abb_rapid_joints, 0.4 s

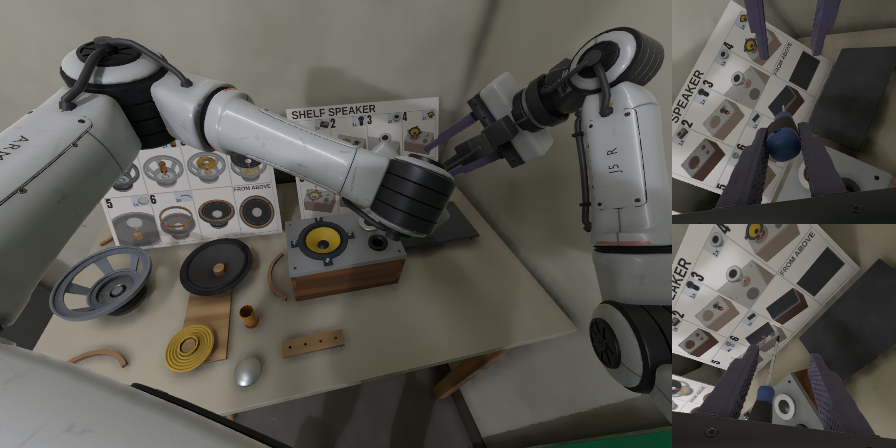R joints 63 3 -19 72 -136 96 55, 651 -34 250, 37 51 -78, -27 -74 -62, 57. L joints 99 17 -100 113 -139 93 64, 556 39 236, 82 8 -56, -29 -79 -54, 33. Torso joints 365. Base. Head 18 46. Camera 147 25 536, 66 22 -72, 31 -95 0
T_ROB_R: MoveAbsJ [63.1,3.1,-19.1,72.5,-136.0,96.2,54.9], vmax, fine, tool0;
T_ROB_R: g_MoveTo 56.5;
T_ROB_L: MoveAbsJ [99.1,17.1,-100.2,113.2,-139.3,92.9,63.8], vmax, fine, tool0;
T_ROB_L: g_MoveTo 33.1;
Set_torso [365.4];
Set_base [0.0,0.0,0.0];
Set_head [18.2,45.9];

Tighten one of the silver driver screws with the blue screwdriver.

T_ROB_R: MoveAbsJ [63.2,3.2,-19.1,72.3,-136.0,96.1,54.9], vmax, fine, tool0;
T_ROB_L: MoveAbsJ [102.0,19.0,-88.4,105.1,-117.7,96.3,57.4], vmax, fine, tool0;
T_ROB_L: g_MoveTo 1.1;
Set_base [0.0,-0.1,0.0];
Set_head [18.1,45.9];
